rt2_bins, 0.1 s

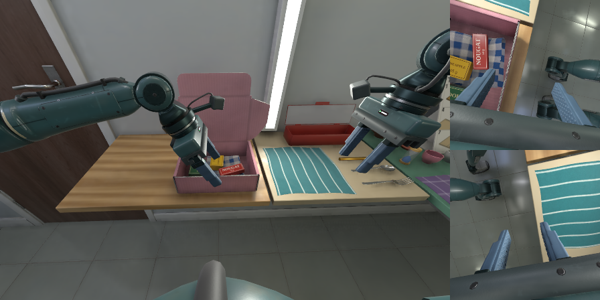R 370 -310 184, 0 21 -98, 100 1 0, 46. L 409 1 142, -3 -47 -88, -100 0 3, 87. Base. Camera 116 -5 421, 79 -5 -61, -6 -100 0

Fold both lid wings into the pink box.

0 134 131 130 128 128 128 148 133 133 132 130 128 128 53 128 128 128
